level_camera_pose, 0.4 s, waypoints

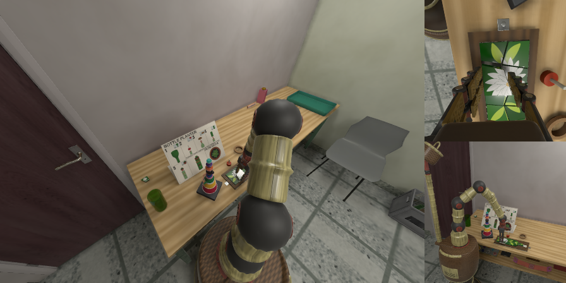R 191 833 526, -7 99 8, -62 -11 78, 47. Base. Camera 892, 0 70 71, 100 0 0
R548708381493599508438489578047 B500500500

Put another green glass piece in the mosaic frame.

R547708381493599509438489578042
